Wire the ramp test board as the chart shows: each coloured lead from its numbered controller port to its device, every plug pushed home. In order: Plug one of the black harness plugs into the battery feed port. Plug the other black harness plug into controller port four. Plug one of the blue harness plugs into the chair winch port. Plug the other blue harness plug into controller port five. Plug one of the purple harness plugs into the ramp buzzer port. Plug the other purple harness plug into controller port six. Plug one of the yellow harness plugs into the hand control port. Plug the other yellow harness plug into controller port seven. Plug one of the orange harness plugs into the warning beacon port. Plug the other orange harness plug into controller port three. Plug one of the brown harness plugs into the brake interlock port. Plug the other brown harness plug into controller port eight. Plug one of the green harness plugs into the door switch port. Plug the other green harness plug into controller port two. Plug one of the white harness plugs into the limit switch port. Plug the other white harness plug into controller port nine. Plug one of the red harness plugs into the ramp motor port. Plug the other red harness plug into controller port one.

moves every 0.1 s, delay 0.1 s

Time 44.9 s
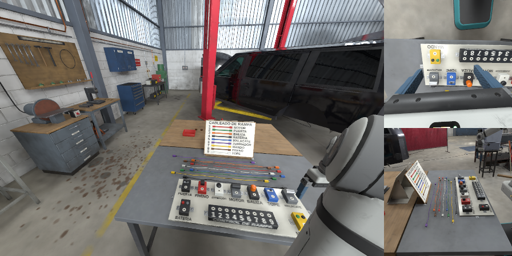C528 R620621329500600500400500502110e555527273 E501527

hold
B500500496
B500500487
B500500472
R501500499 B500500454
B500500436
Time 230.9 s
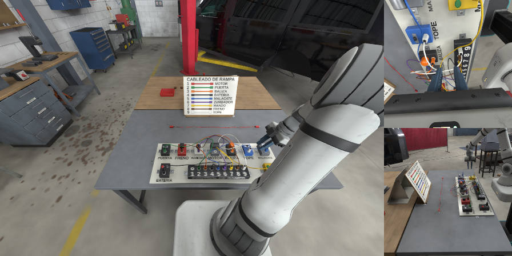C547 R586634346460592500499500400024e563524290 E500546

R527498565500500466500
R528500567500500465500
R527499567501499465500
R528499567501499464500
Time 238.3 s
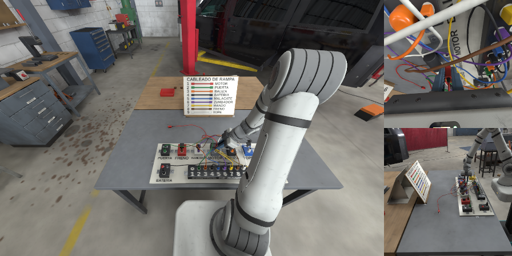C547 R537659360446584510482500402013e553530309 E500546

R501517500
R500514500500500500500
R500511500
R500511500
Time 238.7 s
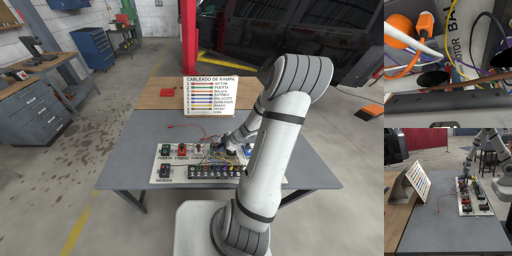C547 R537665360446584510482500402013e555534314 E500546

R500510500
hold
hold
hold
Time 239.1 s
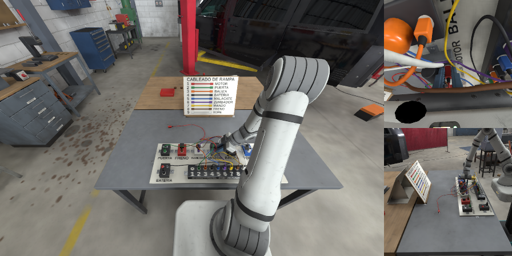C547 R537667361445583510482500402013e556535316 E500546

R500502500
R500499500
hold
hold
R500499500500500500510
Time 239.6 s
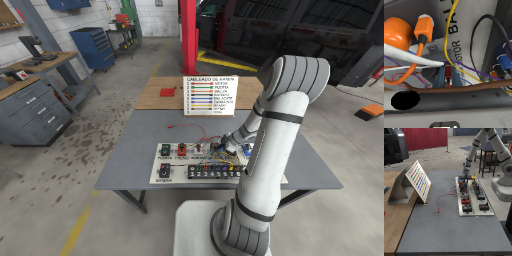C547 R537667360446584510482500402013e555534315 E500546

R500499500500500500505
hold
hold
R501499500
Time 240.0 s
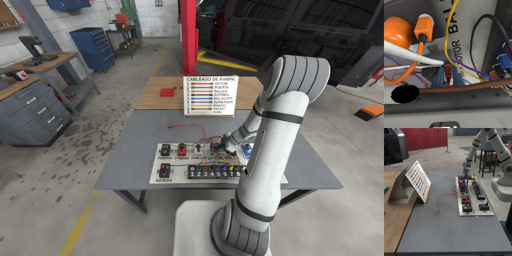C547 R537667360446584510482500402018e555534315 E500546

R503496499
R506491499
R510482498
R513473499500500500506
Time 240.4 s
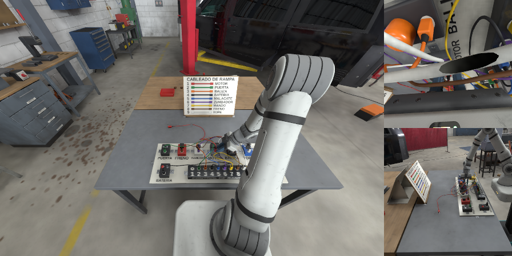C547 R539664360446584510482500402018e555533313 E500546

R510462501
R503453505
R492447510499502499500
R484448514499506497500
